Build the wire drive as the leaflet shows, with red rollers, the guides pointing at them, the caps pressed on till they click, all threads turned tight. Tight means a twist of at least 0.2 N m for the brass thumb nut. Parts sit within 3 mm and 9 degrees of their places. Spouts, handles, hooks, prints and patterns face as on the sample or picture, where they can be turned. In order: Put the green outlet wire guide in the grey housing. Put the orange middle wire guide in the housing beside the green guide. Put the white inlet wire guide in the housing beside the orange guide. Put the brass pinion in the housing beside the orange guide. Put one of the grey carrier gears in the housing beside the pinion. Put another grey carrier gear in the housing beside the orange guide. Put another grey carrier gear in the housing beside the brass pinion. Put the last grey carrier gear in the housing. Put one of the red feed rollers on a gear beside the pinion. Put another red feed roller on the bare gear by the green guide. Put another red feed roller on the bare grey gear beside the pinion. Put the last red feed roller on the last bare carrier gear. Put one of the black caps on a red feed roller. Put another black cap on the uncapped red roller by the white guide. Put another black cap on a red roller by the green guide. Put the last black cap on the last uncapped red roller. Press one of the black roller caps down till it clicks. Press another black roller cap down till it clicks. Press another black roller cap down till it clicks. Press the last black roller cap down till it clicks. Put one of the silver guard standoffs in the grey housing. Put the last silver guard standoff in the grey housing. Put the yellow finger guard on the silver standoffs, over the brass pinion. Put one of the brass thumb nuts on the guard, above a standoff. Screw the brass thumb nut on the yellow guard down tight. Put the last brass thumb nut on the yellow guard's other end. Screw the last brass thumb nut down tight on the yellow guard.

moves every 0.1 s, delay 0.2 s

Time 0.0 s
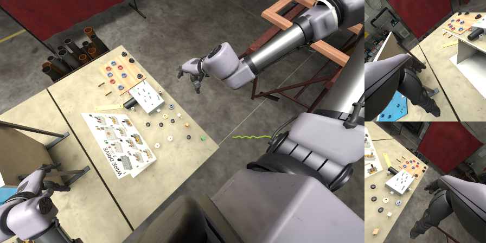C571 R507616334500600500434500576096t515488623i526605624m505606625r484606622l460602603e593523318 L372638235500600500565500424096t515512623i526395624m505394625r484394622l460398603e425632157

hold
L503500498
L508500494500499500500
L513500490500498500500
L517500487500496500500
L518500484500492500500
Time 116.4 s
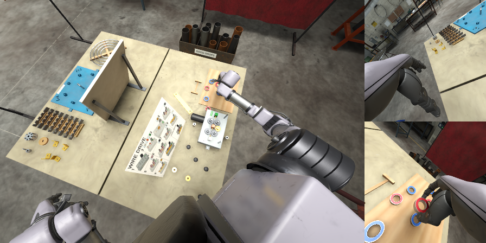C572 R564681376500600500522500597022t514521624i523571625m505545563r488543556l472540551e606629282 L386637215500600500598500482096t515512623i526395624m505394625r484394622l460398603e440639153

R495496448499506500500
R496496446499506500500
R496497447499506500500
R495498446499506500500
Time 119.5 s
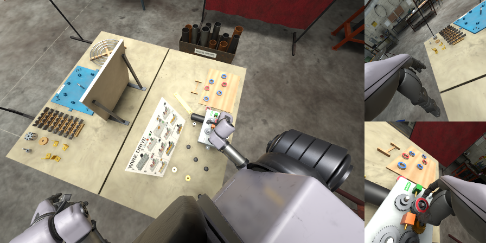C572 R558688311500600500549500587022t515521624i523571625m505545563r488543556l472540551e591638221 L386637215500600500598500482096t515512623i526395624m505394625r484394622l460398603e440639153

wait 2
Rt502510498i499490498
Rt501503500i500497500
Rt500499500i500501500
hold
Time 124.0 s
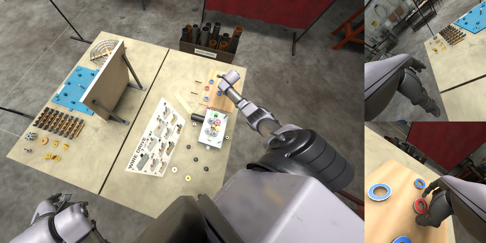C572 R584701394500600500549500587033t515514624i523579626m505543574r489540566l473538559e587632294 L386637215500600500598500482096t515512623i526395624m505394625r484394622l460398603e440639153

hold
hold
hold
hold
Rt500501500
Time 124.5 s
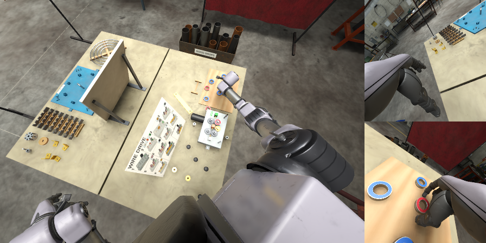C572 R584703394500600500549500587033t515513624i523579626m505543574r489540566l473538559e586633295 L386637215500600500598500482096t515512623i526395624m505394625r484394622l460398603e440639153

Rt500505500i500496500
Rt500506500i500495500
hold
Rt500504500i499495500
Rt500504500i499495500
Rt500504500i499495500
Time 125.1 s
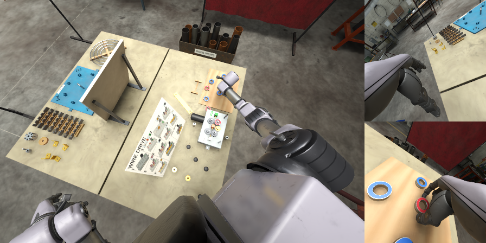C572 R584703394500600500549500587026t515519624i523575626m505543574r489540566l473538559e586632295 L386637215500600500598500482096t515512623i526395624m505394625r484394622l460398603e440639153

Rt500499500i499494500
Rt501503499i500496499
Rt501509498i499492498m500500498r500500498l500500499
Rt501515497i499488497m500500497r500500497l500500497
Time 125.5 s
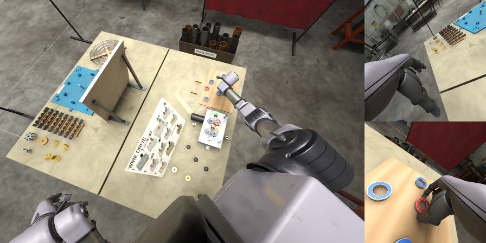C572 R584703395500600500549500587023t515519624i523571626m505543574r489540566l473538559e586632295 L386637215500600500598500482096t515512623i526395624m505394625r484394622l460398603e440639153

R500495499m500500497r500500497
R500485499i499487497m500500497r500500497l500500498
R497475492m500500497r500500497l500500498
R491468480500499500500m500500497r500500497l500500498
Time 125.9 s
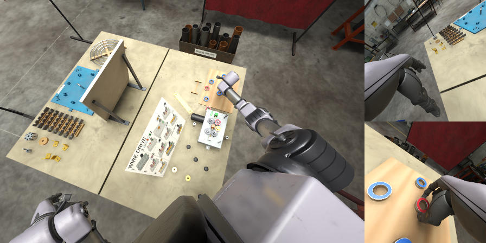C572 R584700394500600500549500587021t514522624i523571626m505544570r489540562l473538556e588632294 L386637215500600500598500482096t515512623i526395624m505394625r484394622l460398603e440639153

R485469467
R481473459499499500500t503513498m500500497r500501497l500501498
R478478454499499501500
R478483452499498501500m500500497r500501498l500501498
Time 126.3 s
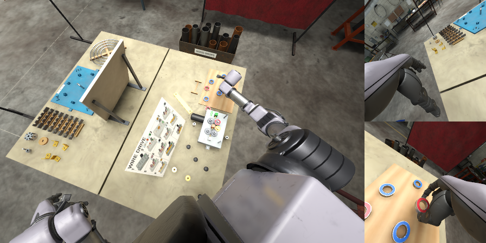C572 R578688382501600501548499588021t514522624i523571626m505544567r488541559l473538554e602629286 L386637215500600500598500482096t515512623i526395624m505394625r484394622l460398603e440639153

R478486451
R478488450499499500500m500501498r500501499l500501498
R478489451499499500500
R477490451
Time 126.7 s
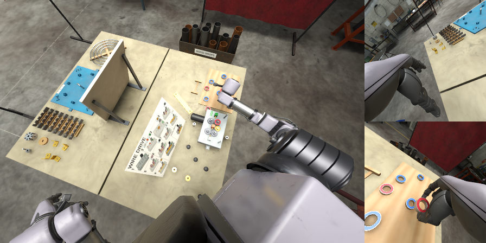C572 R569681362500600501547499588021t515522624i523571626m505544564r488542557l472539552e609629275 L386637215500600500598500482096t515512623i526395624m505394625r484394622l460398603e440639153

R476492449499499500500
R476493449
R478494452500499500500
R480495455500498501500
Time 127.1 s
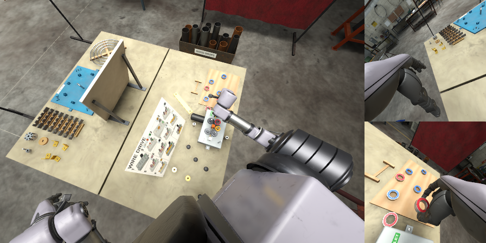C572 R559677341500600500546500589021t515522624i523571626m505545563r488542556l472540551e602638258 L386637215500600500598500482096t515512623i526395624m505394625r484394622l460398603e440639154

R484497463
R488498474499499500500
R492498485
hold
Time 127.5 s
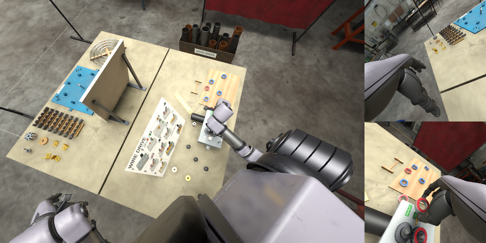C572 R552676326500600500544500590021t515522624i523571626m505545563r488542556l472540551e589644239 L386637215500600500598500482096t515512623i526395624m505394625r484394622l460398603e440639154

R500500499
hold
hold
hold
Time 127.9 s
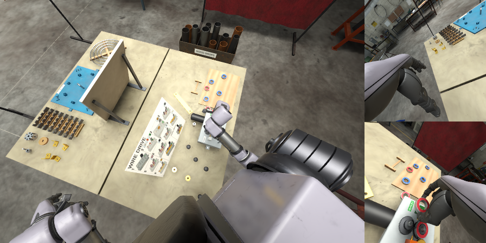C572 R551676324500600500544500590021t515522624i523571626m505545563r488542556l472540551e587644236 L386637215500600500598500482096t515512623i526395624m505394625r484394622l460398603e440639153

B499501500
B495509500
B489519500
B485525500
B488521500
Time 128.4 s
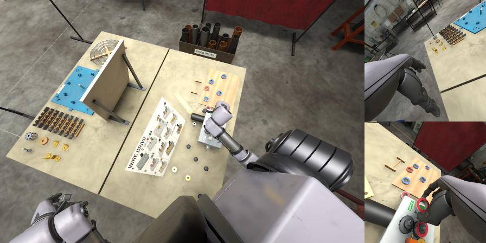C571 R554677325500600500543500590021t515522624i523571626m505545563r488542556l472540551e591645237 L391638214500600500598500482096t515512623i526395624m505394625r484394622l460398603e445641153

hold
hold
hold
hold
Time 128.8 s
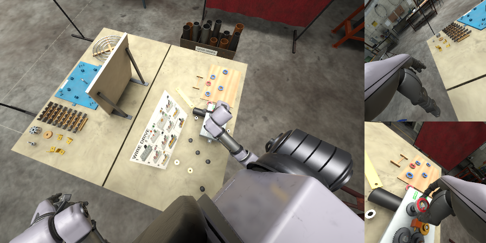C572 R553679325500600500542500591021t515522624i523571626m505545563r488542556l472540551e591647237 L390640213500600500599500483096t515512623i526395624m505394625r484394622l460398603e445643152

hold
hold
hold
hold
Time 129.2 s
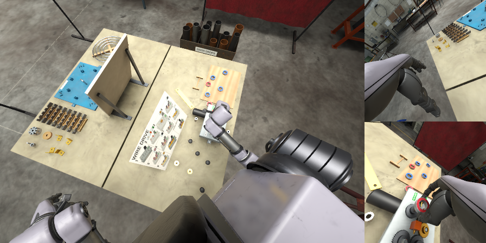C571 R554678326500600500542500591021t515522624i523571626m505545563r488542556l472540551e592646239 L391639213500600500599500484096t515512623i526395624m505394625r484394622l460398603e446641153

R500509500500499500500
R500517500500498500500
R501520499
R500518500500499500500
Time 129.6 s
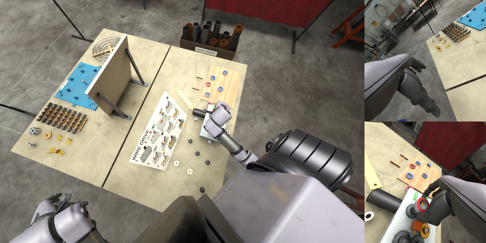C571 R554681326500600500540500591021t515522624i523571626m505545563r488542556l472540551e592646238 L391639213500600500599500484096t515512623i526395624m505394625r484394622l460398603e446641153

R500511500
R500503500
hold
hold
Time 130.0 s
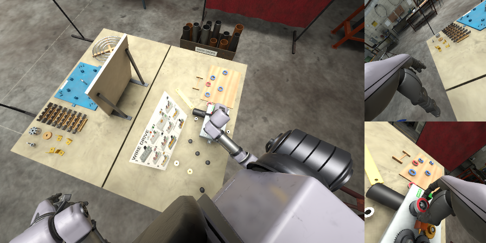C572 R553688324500600500540500592021t515522624i523571626m505545563r488542556l472540551e591647235 L390640212500600500599500483096t515512623i526395624m505394625r484394622l460398603e445643152

R499502501
R499505502501500500500
R499506502
R500506500
R500507500
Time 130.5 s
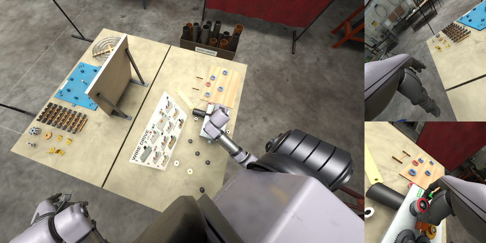C571 R553688327500600501540500592021t515522624i523571626m505545563r488542556l472540551e592646237 L391639213500600500599500484096t515512623i526395624m505394625r484394622l460398603e446641153

R500509500
hold
hold
R500500500
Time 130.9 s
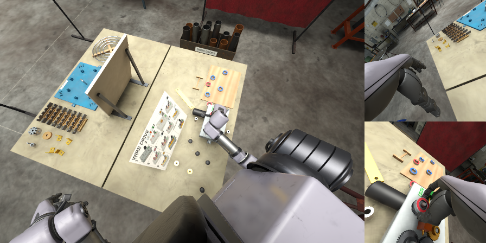C572 R553692325500600501540499592021t515522624i523571626m505545563r488542556l472540551e590647234 L390640212500600500599500483096t515512623i526395624m505394625r484394622l460398603e445643152

hold
Rt501510498i499490498
Rt501503499i500497499
Rt500499500i500501500
hold
Rt500499500i500501500
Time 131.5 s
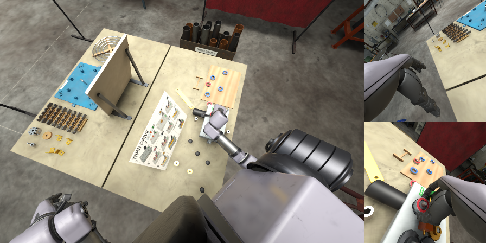C572 R553692325500600501540499592022t515521624i523572626m505545563r488542556l472540551e590647234 L390640212500600500599500483096t515512623i526395624m505394625r484394622l460398603e445643152

hold
Rt500497500i500503500
hold
Rm500499502r500499502l500499502
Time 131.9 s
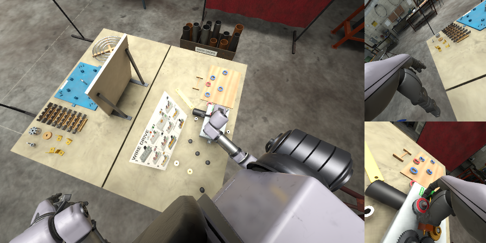C571 R553691327500600501540499592025t514519624i523573626m505545563r488542556l472540551e591646237 L391639213500600500599500484096t515512623i526395624m505394625r484394622l460398603e446641153

Rm500499506r500499505l500499504
R500499500r500499505l500499505
R500491500m500500506r500499506l500499505
R498483502m500500505r500499505l500499504
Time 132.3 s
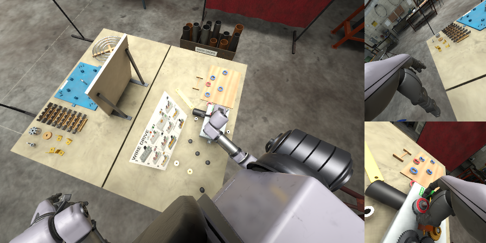C571 R553691327500600501540499592028t514517624i523576626m505543567r488541560l473539554e591646237 L391639213500600500599500484096t515512623i526395624m505394625r484394622l460398603e446641153

R490479513m500500504l500499503
R481481526
R479488539m500500501r500500501l500500501
R484497547m500500501
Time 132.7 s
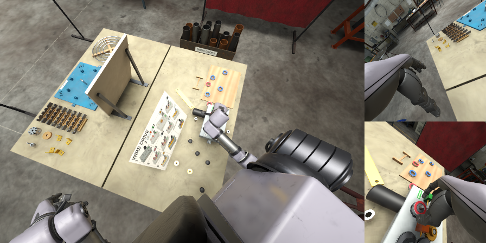C572 R550686328500600501540499592028t514517624i523576626m505543573r489540565l473537559e586649241 L390640212500600500599500483096t515512623i526395624m505394625r484394622l460398603e445643152

R493503551
R498505553
R503507551
R506508552
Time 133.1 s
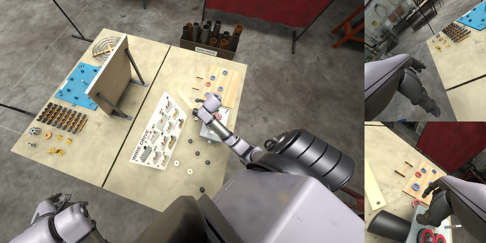C572 R545685348500600500540500592028t514517624i523576626m505543574r489540566l473537559e582650261 L390640212500600500599500483096t515512623i526395624m505394625r484394622l460398603e445643152

R509509551
R511510552
R513511549
R514512548
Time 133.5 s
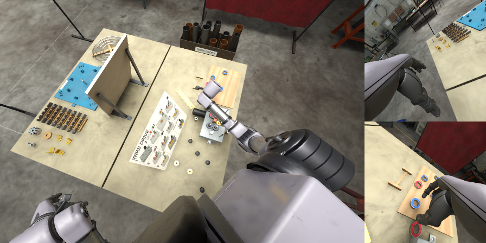C572 R548688370500600500540500591028t514517624i523576626m505543574r489540566l473537559e581646279 L390640212500600500599500483096t515512623i526395624m505394625r484394622l460398603e445643152

R514514544
R513515538
R509515526
R505513515
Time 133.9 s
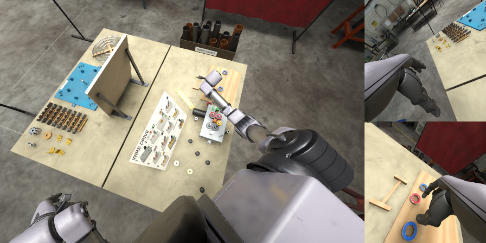C572 R554694389500600500540500591028t514517624i523576626m505543574r489540566l473537559e576641292 L390640212500600500599500483096t515512623i526395624m505394625r484394622l460398603e445643152

R502509506
hold
R500501500
hold
